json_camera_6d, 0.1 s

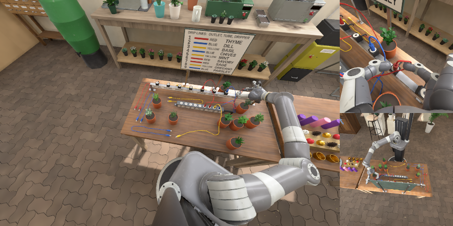R 576 -178 920, -35 -35 87, 89 -43 19, 28, tips 0 -25 157, 30 125 157, 0 26 160, -30 122 159. Base. Head 35 61. Camera 857, 0 -49 -87
{"arm": {"position": [0.576, -0.178, 0.920], "rotation": [-0.304, -0.834, -0.461, 0.886, -0.426, 0.186], "gripper": 0.028, "thumb": [0.000, -0.025, 0.157], "index": [0.030, 0.125, 0.157], "middle": [0.000, 0.026, 0.160], "ring": [-0.030, 0.122, 0.159]}, "base": [0.000, 0.000, 0.000], "head": [0.612, 1.061]}

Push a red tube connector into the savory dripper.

{"arm": {"position": [0.583, -0.169, 0.908], "rotation": [-0.304, -0.834, -0.461, 0.885, -0.426, 0.186], "gripper": 0.028, "thumb": [0.000, -0.025, 0.158], "index": [0.030, 0.125, 0.157], "middle": [0.000, 0.026, 0.161], "ring": [-0.030, 0.125, 0.156]}, "base": [0.000, 0.000, 0.000], "head": [0.612, 1.061]}
